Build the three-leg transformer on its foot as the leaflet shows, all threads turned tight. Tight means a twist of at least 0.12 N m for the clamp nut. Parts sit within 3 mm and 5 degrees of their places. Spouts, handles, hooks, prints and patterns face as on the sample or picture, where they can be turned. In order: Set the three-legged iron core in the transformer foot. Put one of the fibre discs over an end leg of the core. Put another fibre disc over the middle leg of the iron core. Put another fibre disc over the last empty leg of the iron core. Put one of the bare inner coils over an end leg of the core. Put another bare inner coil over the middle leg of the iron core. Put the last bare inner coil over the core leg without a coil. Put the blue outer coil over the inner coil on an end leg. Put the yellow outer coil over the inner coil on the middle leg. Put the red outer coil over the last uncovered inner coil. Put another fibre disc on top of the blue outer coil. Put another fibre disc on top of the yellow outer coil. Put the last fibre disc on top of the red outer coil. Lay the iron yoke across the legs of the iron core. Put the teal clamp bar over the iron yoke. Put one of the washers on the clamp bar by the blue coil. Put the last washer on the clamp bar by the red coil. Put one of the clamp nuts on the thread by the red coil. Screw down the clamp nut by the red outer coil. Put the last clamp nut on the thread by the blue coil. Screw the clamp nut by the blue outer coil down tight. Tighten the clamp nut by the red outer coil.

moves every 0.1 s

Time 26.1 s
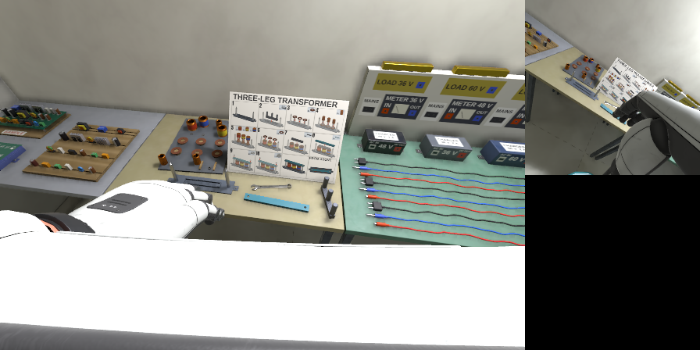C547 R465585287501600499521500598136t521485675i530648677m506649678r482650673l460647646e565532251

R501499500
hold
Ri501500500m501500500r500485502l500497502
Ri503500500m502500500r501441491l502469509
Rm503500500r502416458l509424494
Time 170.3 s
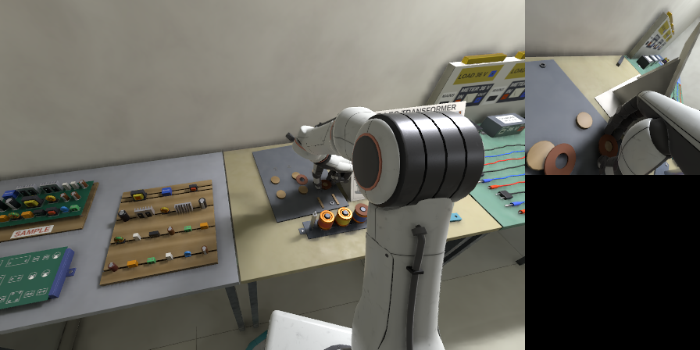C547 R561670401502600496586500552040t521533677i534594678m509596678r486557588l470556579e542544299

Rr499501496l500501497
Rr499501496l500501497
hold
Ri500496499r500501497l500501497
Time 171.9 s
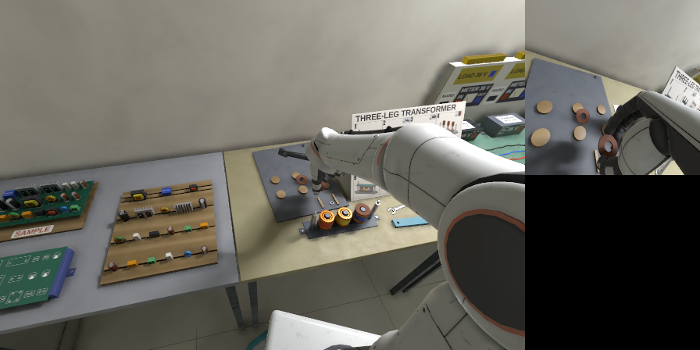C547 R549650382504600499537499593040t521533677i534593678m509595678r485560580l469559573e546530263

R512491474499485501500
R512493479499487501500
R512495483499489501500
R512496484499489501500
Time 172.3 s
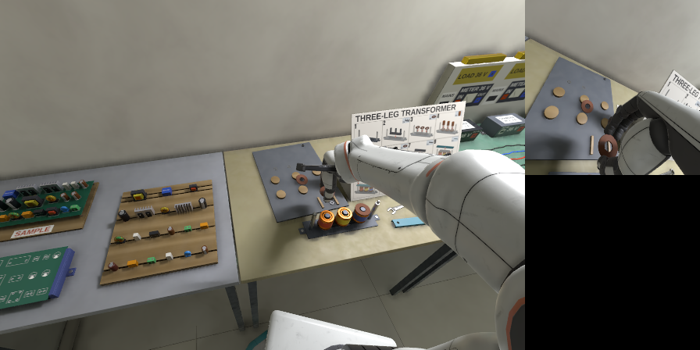C547 R554647373504600499517500599040t521533677i534593678m509595678r485560580l469559573e546530251

R512496485499490501500
R513497486500490500500
R513498486500490500500
R513498486500490500500
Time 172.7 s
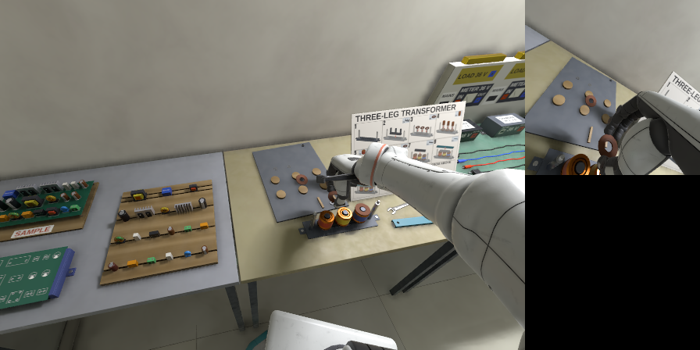C547 R559645367503600500501500600040t521533677i534593678m509595678r485560580l469559573e545530245

R514501486499489500500
R515504486499488500500
R515506487500487500500
R512511490500488500500
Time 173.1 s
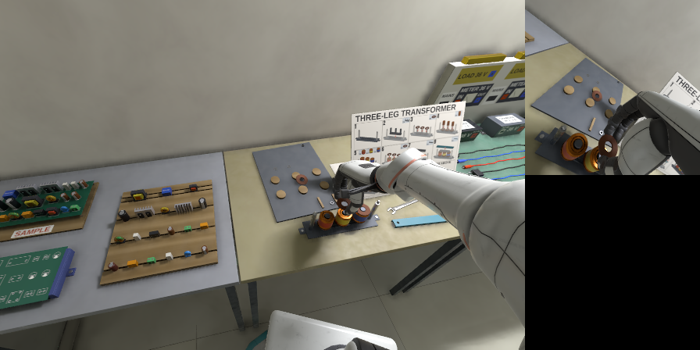C547 R565647361503600500484500599040t521533677i534593678m509595678r485560580l469559573e544530245

R508516494500489500500
R504513497
R501505499500498500500
hold
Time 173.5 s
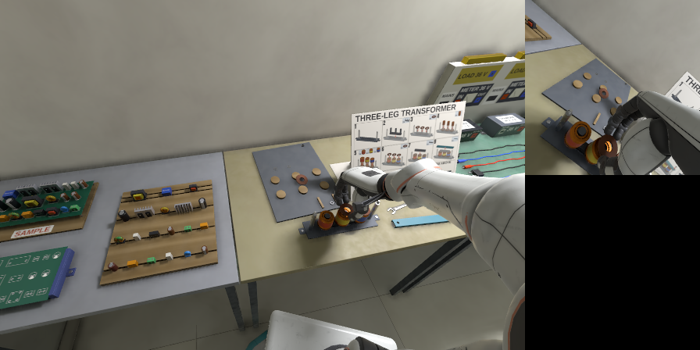C547 R566651360502600501474499597040t521533677i534593678m509595678r485560580l469559573e545530249

hold
hold
hold
hold
R500500499499500500500
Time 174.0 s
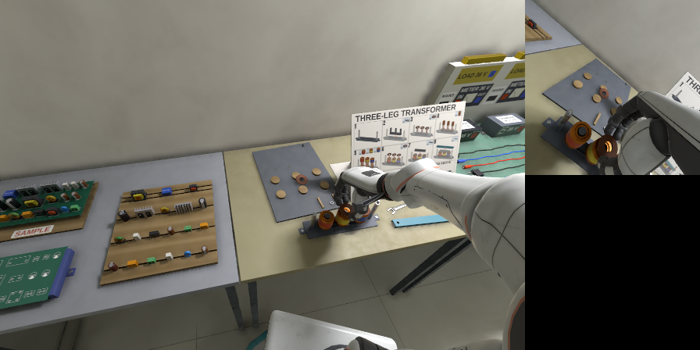C547 R566651360502600501474500597040t521533677i534593678m509595678r485560580l469559573e545530249

hold
hold
hold
R500505501
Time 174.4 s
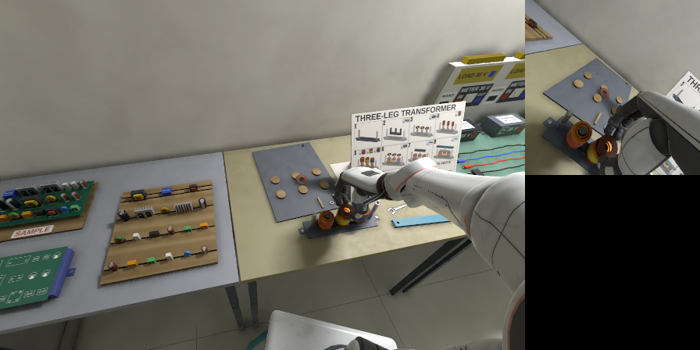C547 R566652360502600500474500597040t521533677i534593678m509595678r485560580l469559573e545530250

R500510501
R500511501
R500508500
hold
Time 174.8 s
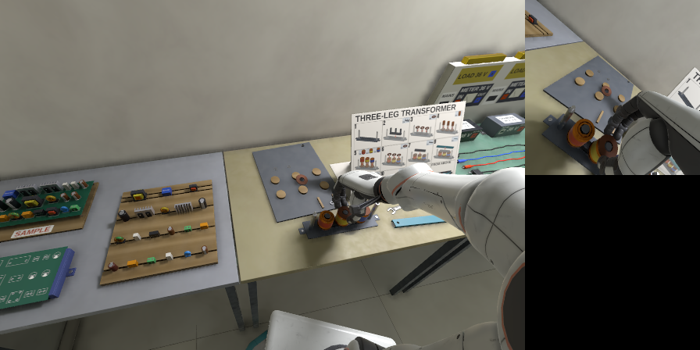C547 R566656360502600500474501597040t521533677i534593678m509595678r485560580l469559573e547530253

R500501499t500508498m500498499
hold
R500500500
Rt501506499i499497499
Rt500502500i500499500m500499500
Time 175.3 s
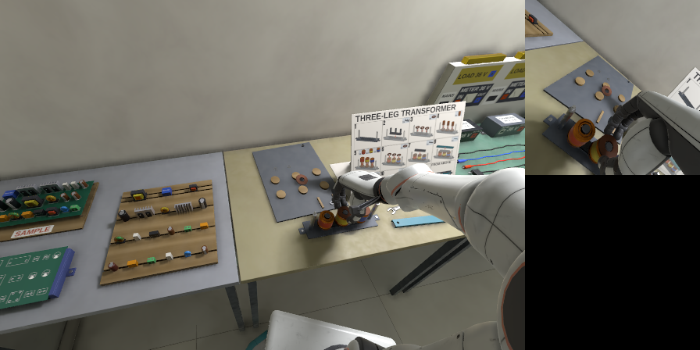C547 R566656360502600500474501597040t521533676i534593678m509596678r485560580l469559573e547530253

Rt500499500i500501500m500501500
Rt500499500i500501500
Rt500498500i500502500m500502500
Rt500498500i500503500m500503500
Rt501496500i500506500m500506500r500499502l500499502
Ri500507500r500498506l501498505
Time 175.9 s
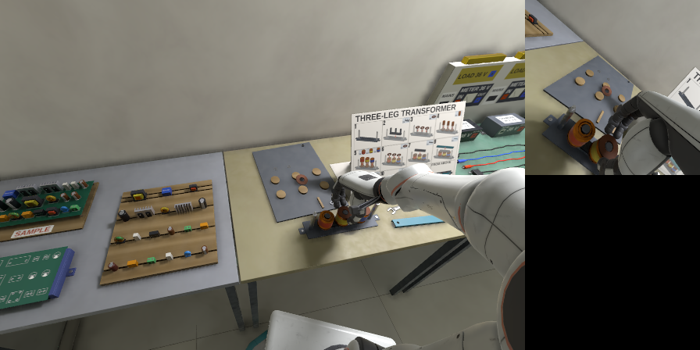C547 R566656360502600500474500597048t521530676i534598678m509600678r486560581l469559573e547530253

Rt501500500r500499505l500498504
Rt500502500r500499503l501498507
Rr501497505l501499506
Rl501499506
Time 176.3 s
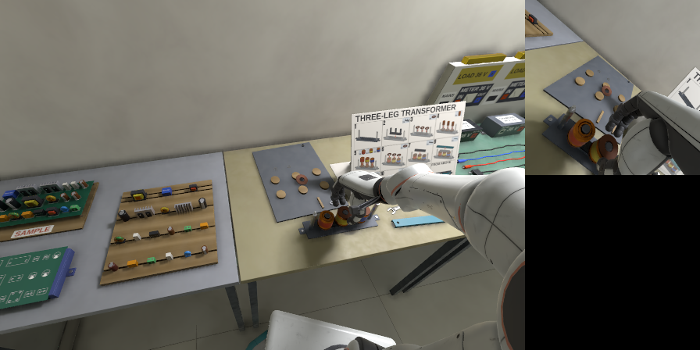C547 R566656360502600500474500597052t522530676i534603678m509603678r486557587l469556581e547530253

Rr500498504l501500503
Rr500500503l501500502
hold
Rr500501502
R500495500i499500500
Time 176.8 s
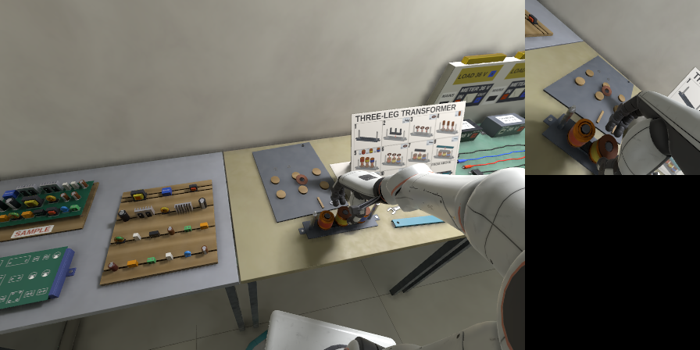C547 R566656360502600500474500597051t521530676i534603678m509603678r486556592l470556584e547530253

R500489499r499501501
R500483499
R500481499
R500482500
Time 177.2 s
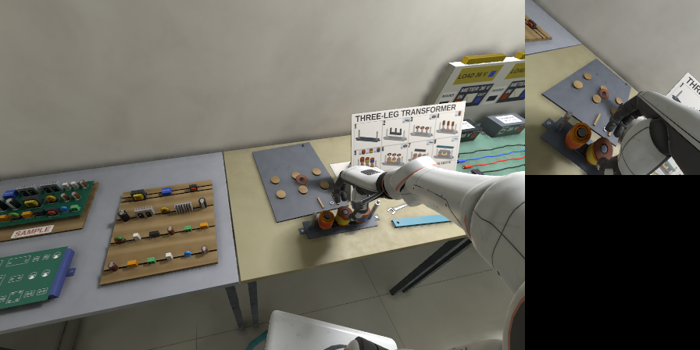C547 R566650360502600500474500597052t521530676i533603678m509603678r486556593l470556585e545530249

R501486500
R501492500
hold
hold
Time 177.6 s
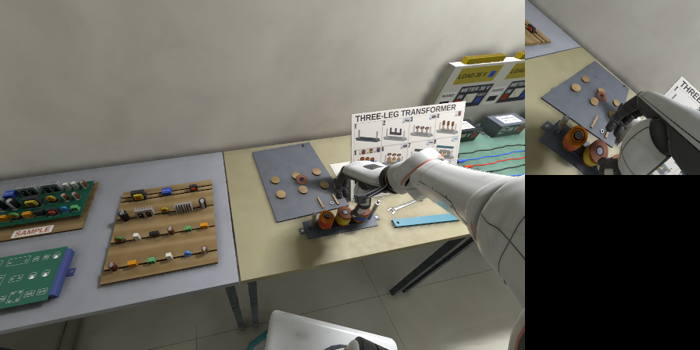C547 R566646360502600500474500597052t521530676i533603678m509603678r486556593l470556585e544530247

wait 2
Rt500499501i500502501m500499500
Rt499489502i498513503m499488495
Rt499473502i494528502m498465467
Rt500462499i494538498m499463445
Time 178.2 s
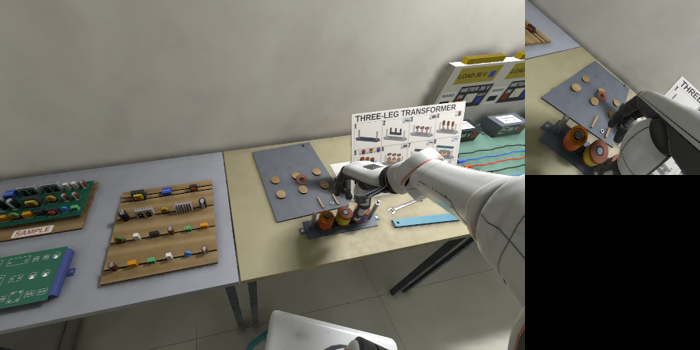C547 R566646360502600500474501597067t521512679i530624681m509576657r486556593l470556585e544530247

Rt501469498i492527497m499477444
Rt501479496i495517496m500493465
Ri495507498m501496486
Rt500496499m501499491
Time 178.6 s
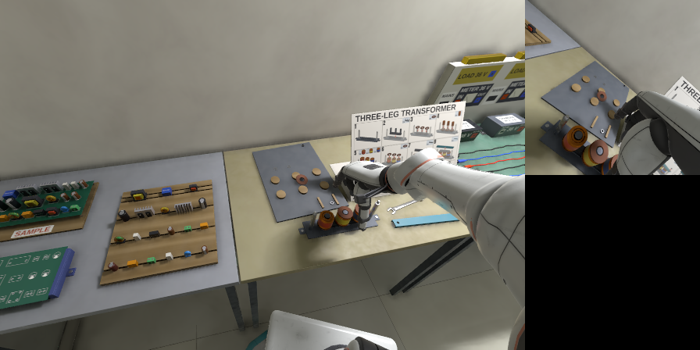C547 R566646360502600500474501597099t522485675i523648676m508561611r486556593l470556585e544530247

hold
hold
hold
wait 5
R499491502501503501500t500508501i500496501
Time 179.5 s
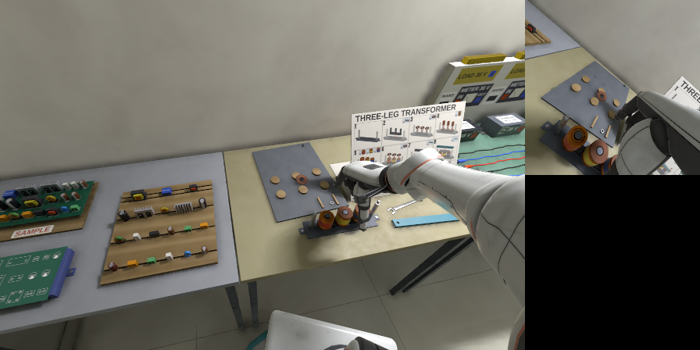C547 R566646360502600500474501597099t521484675i522646677m509562605r486556593l470556585e544530247

R496482506501508502500t500514501i500490501
R491480516501512503500t500516501i500488501
R487485526501515504500t500513500i500491499
R484493531501516504500t500513500i500491499
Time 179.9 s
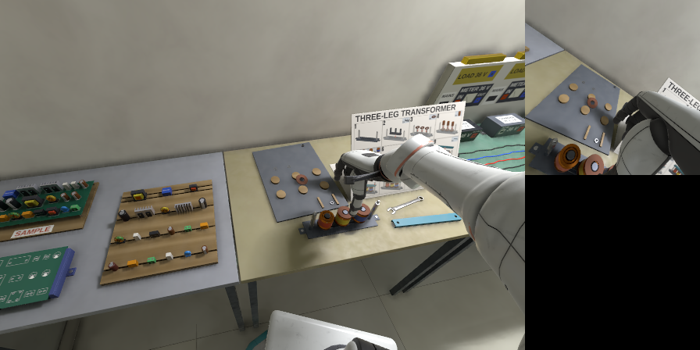C547 R562639367498600501491499600075t522501677i522633678m509562605r486556593l470556585e544530246

R483499532502515504500t500514500i500490500
R484503529502514504500t500514500i500488500
R485505526502513504500t500511499i499488500
R486505524503513503500t500509494i500489497
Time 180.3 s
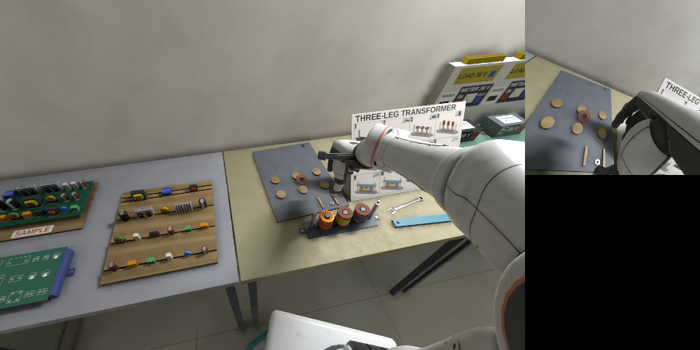C547 R555640380493600503512498599052t522518676i522619678m509562605r486556593l470556585e546530254

R487507523503512503500t500509488i500488489
R487508522502511503500t500507487i501488481
R488509522502512503500i502491482
R488509521502512503500t502506489i501497491
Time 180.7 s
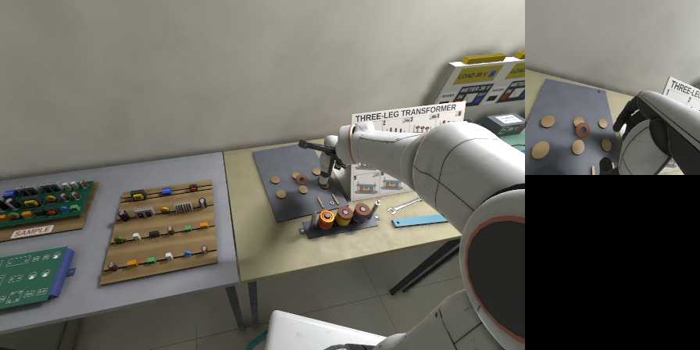C547 R550644390490599506530497595033t522528663i523602660m509562605r486556593l470556585e547530263

R488511520502512503500t501507493i500498499
R489512521502512503500t501503494i500499499
R488515522502513504500t501500498
R488518522502514504500
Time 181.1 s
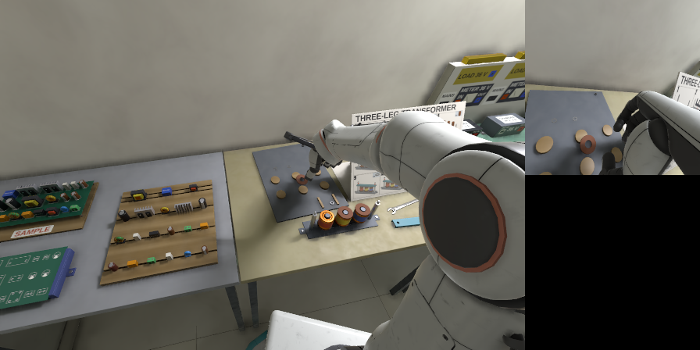C547 R544650399486599510547498588027t524533655i523600657m509562605r486556593l470556585e545532274

R489524520502515504500t500500499
R490528517503516504500t499500500
R494526511502513503500
R497520505502509502500
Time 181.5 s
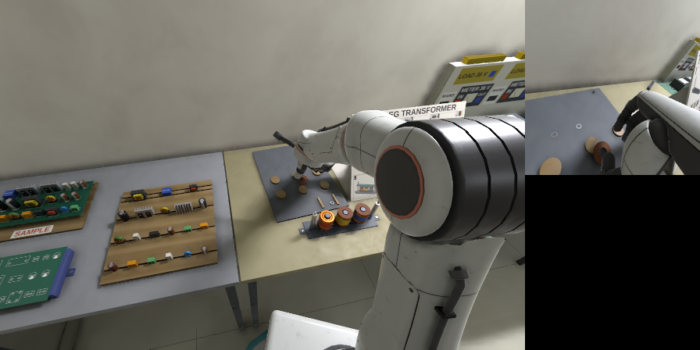C547 R540661407484598515565499576028t523532654i523600656m509562605r486556593l470556585e542537287

R500511500501505501500
hold
R501499499
hold
hold
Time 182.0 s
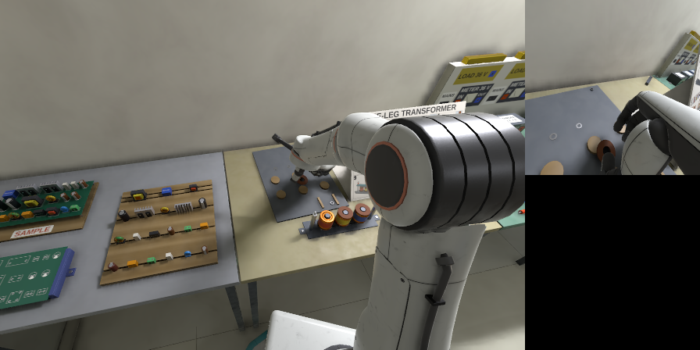C547 R540664408484597517568498573028t523532655i523600656m509562605r486556593l470556585e542538289

hold
R501498498
hold
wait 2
R501508499
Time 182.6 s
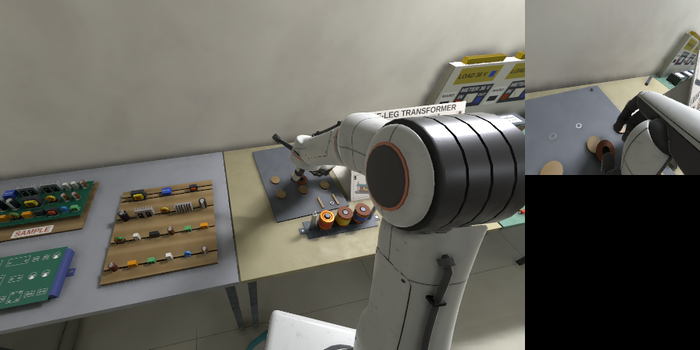C547 R540664408484597517568498573028t523532655i523600656m509562605r486556593l470556585e542538289

R501516499
R501520498
R501517499
R501513499
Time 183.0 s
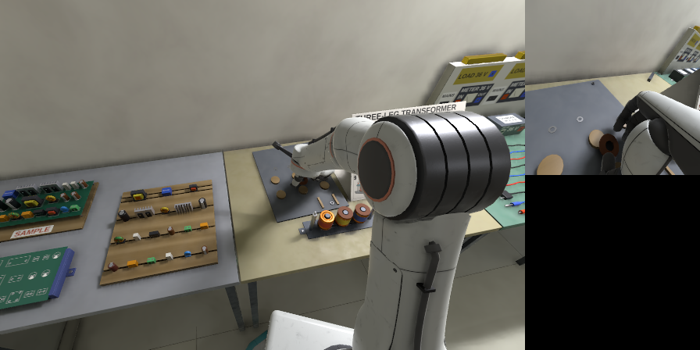C547 R540672408484597517568499573028t523532655i523600656m509562605r486556593l470556585e541540294

R501508499
hold
hold
hold
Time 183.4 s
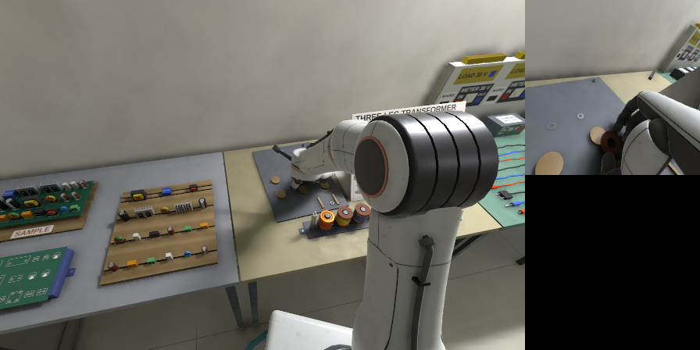C547 R540674408484597517568498573028t523532655i523600656m509562605r486556593l470556585e541541295

R500499499
Rt500503500i500498500
Rt500505499m500500499l500500499
R500500499501500501500t500504500m500499500l500499500
Rt501505500i501495500
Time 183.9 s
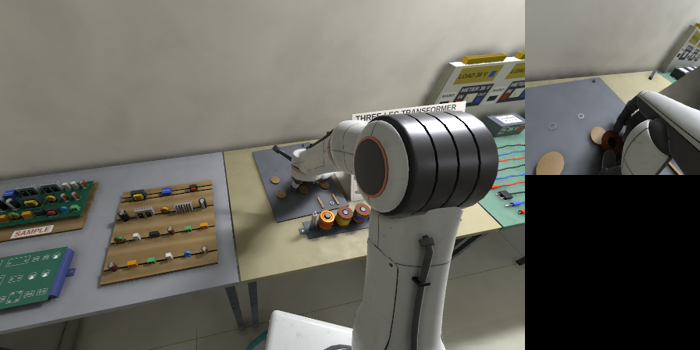C547 R540674408483597518568498573023t523536654i524599656m509562605r486556593l470555584e541541295

Rm500500501
Rt500501500i500499500
Ri500499499m500501499l501501499
Rt500503498i500497498m500500496r500501496l501501497
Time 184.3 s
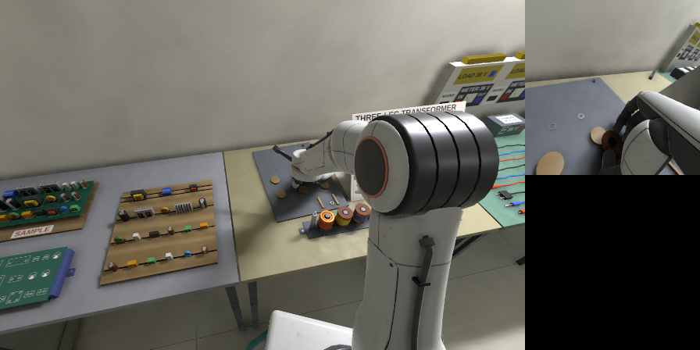C547 R540674408483597518568498573022t524537655i524597656m509562605r486557593l470556584e541541295

Rm500499495r500500496l501501496
Rt500503499i500496499m500500495r500500496
Rm500500495r500500496l501501496
Ri501496499m500500496r500501496
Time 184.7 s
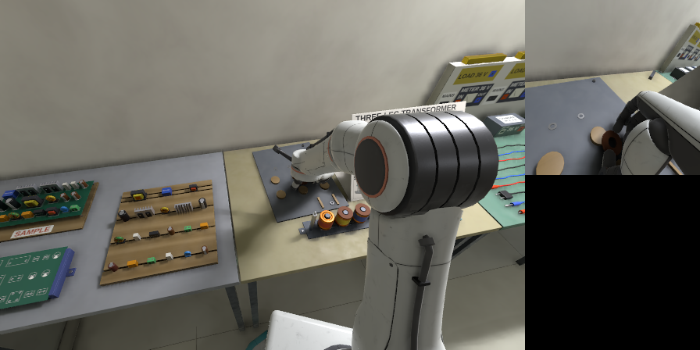C547 R540674408483597518568498573021t524537654i524597656m509562598r486557588l470557579e541541295

Rm500500496r500501496l500501497
R501497499t500504499m500500496r500501497l500501497
R501489500500496499500
R500479500499492498500i500495498m500501497r500501497l500501498
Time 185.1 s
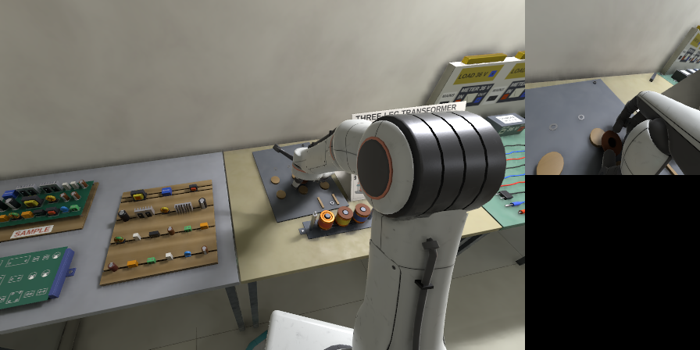C547 R540671408484597517565498576021t524537654i524597656m509562594r486558584l469558576e541541294

R500469499499489497500m500501497l500501497
R501464499499486497500m500501497r500501497
R502464498499486497500
R502467496499487498500m500501498r499502498l500500499
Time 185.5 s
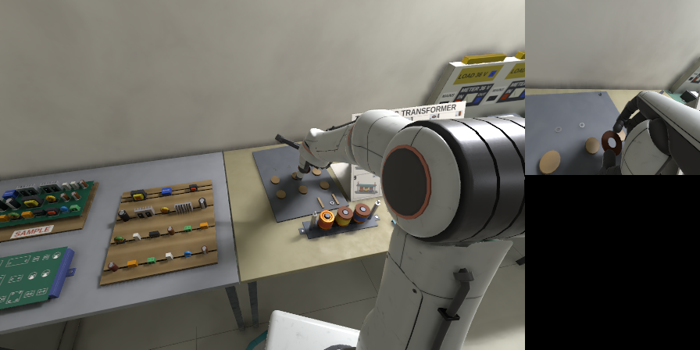C547 R540657407485598512549497587022t524537654i524597656m509563591r486559581l469559573e544536285

R503471494499488498500
R504473491500488498500
R505476486500488498500
R506477482499489498500r500501499
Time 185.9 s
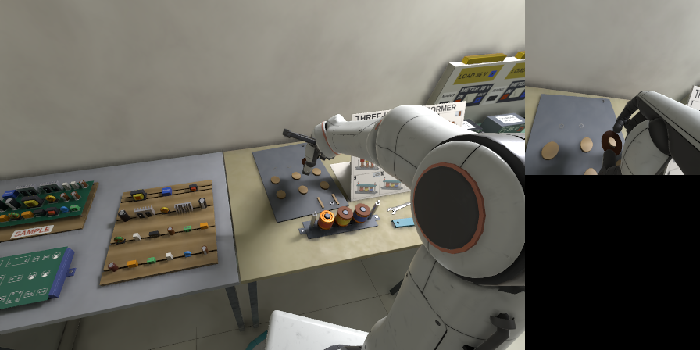C547 R542646403486599509533496594022t524537654i524597656m509564589r485560580l469559573e546533276

R506481479499489498500
R508487475499488497500
R509491472498487497500
R508495469498487498500
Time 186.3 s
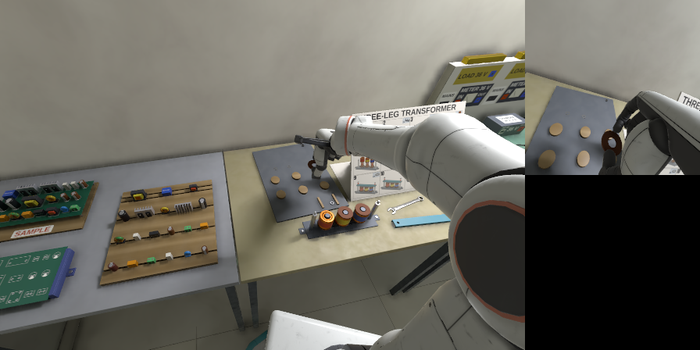C547 R545640392489599506515496599022t524537654i524597656m509564589r486561580l469559573e547531265

R508499467498486498500
R508502465498485497500
R508505464499485497500
R508509462498484497500
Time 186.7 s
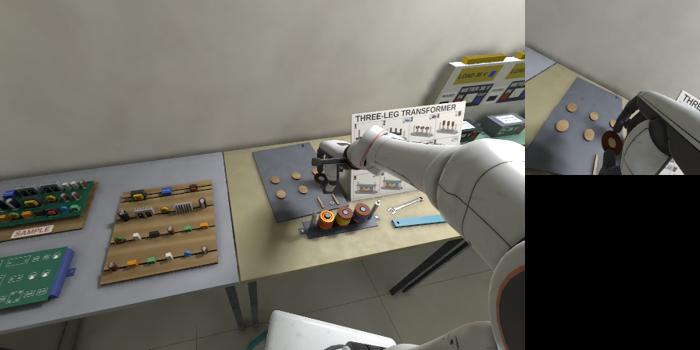C547 R548642377493600504493496600022t524537654i524597656m509564589r486561580l469559573e546530254

R508514461498483497500
R508517462498483497500
R508520463498484496500
R507522468498485496500
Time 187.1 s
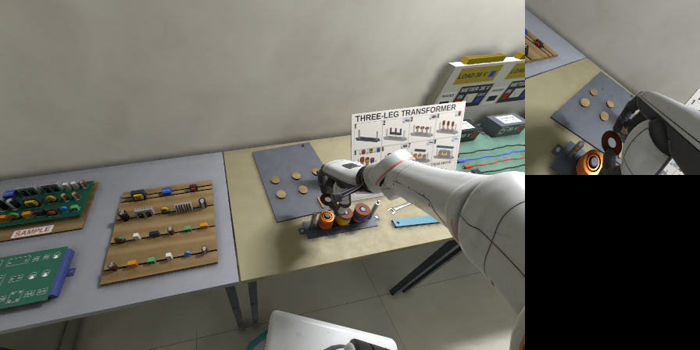C547 R552649361498600502469498595022t524537654i524597656m509564589r486561580l469559573e545530247

R504522478498488497500
R502518489498491498500
R501510495
hold
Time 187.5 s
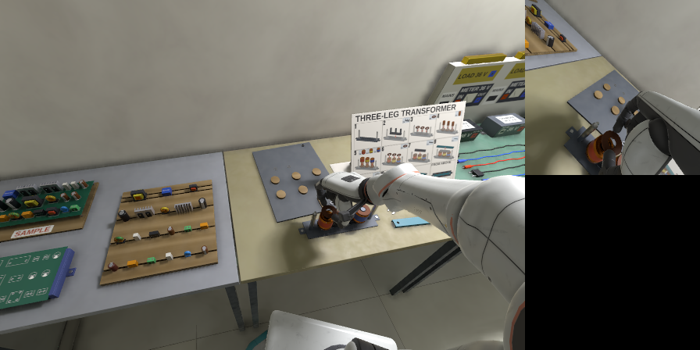C547 R553655357500600500459500591022t524537654i524597656m509564589r486561580l469559573e545530249

hold
hold
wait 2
R500501500
hold
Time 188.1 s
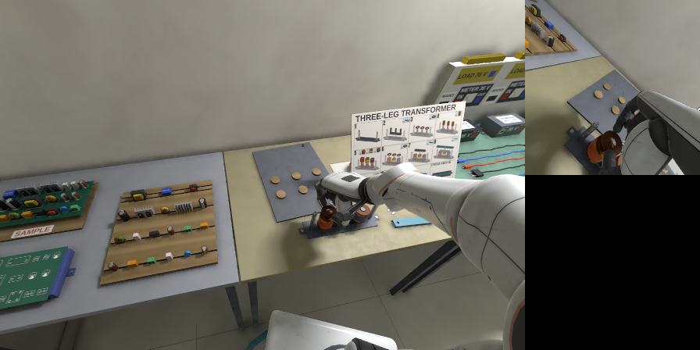C547 R553655357500600500459500591022t524537654i524597656m509564589r486561580l469559573e545530250

hold
hold
R499504497500500502500
R499509496500499504500
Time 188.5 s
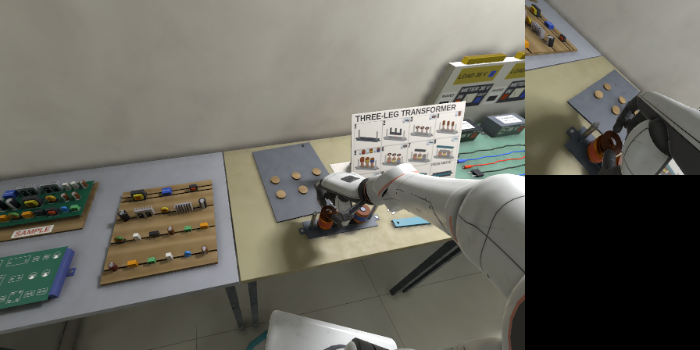C547 R552656357499600500459500591022t524537654i524597656m509564589r486561580l469559573e546530250

R500511497
R500508499
R500504499
R500501500
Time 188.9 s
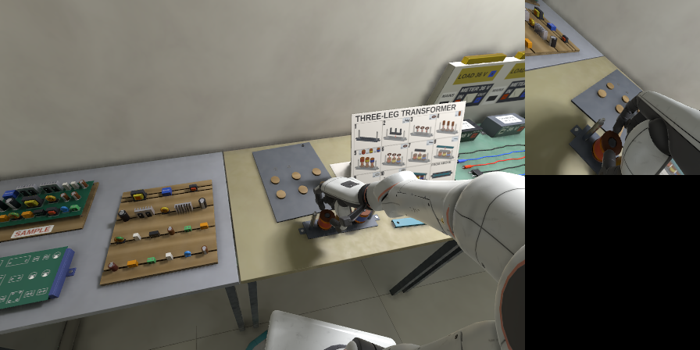C547 R552659356496600500459499591022t524537654i524597656m509564589r486561580l469559573e547530253

hold
hold
Rt500503499i501496499
Rt500501500i500499500
